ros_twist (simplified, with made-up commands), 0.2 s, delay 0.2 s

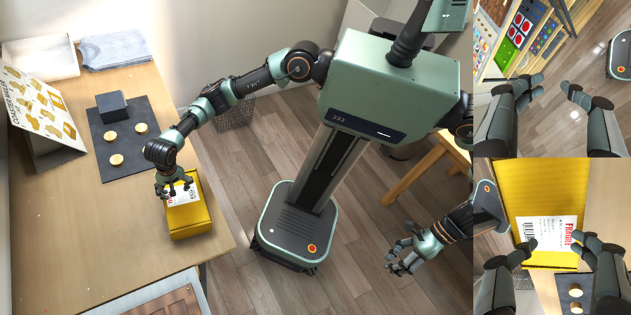R 445 -484 115, -7 7 -100, 66 -74 -10, 52, tips 0 -31 145, 12 38 147, -12 38 148. L 411 212 191, 43 -37 -82, -88 0 -47, 26, tips 0 22 145, 12 -21 146, -12 -21 147. Base. Camera 839 -156 1028, -55 -18 -82, -40 91 7

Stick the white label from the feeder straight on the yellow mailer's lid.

right_twist: {linear: {x: -0.087, y: 0.133, z: 0.076}, angular: {x: -0.31, y: -0.30, z: 0.00}}
right_gripper: {position: 0.058}
right_thumb: {thumb_x: 0.000, thumb_y: -0.012, thumb_z: 0.000}
right_index: {index_x: 0.000, index_y: 0.011, index_z: -0.001}
right_middle: {middle_x: 0.000, middle_y: 0.011, middle_z: -0.001}
left_twist: {linear: {x: 0.000, y: 0.002, z: 0.000}, angular: {x: 0.00, y: 0.00, z: 0.00}}
left_gripper: {position: 0.026}
left_thumb: {thumb_x: 0.000, thumb_y: 0.000, thumb_z: 0.000}
left_index: {index_x: 0.000, index_y: 0.000, index_z: 0.000}
left_middle: {middle_x: 0.000, middle_y: 0.000, middle_z: 0.000}
cmd_vel: {linear: {x: 0.000, y: 0.000}, angular: {z: 0.00}}
